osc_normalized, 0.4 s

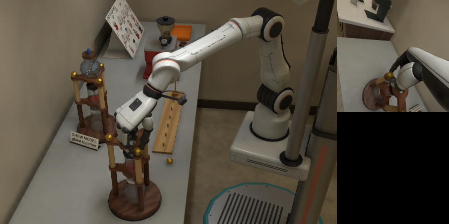R 416 551 328, 1 0 -100, 54 84 0, 8, tips 16 45 176, 26 86 178, 9 63 99, -14 59 88, -31 58 79. Base. Camera -103 1466 1244, 32 -74 -59, -92 -40 -1

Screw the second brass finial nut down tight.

[0.000, 0.000, 0.000, 0.000, 0.000, 0.000, 0.78, -0.010, -0.100, 0.019, -0.016, 0.098, 0.019, 0.000, 0.000, 0.000, 0.000, 0.000, 0.000, 0.000, 0.000, 0.000, 0.000, 0.000, 0.000]
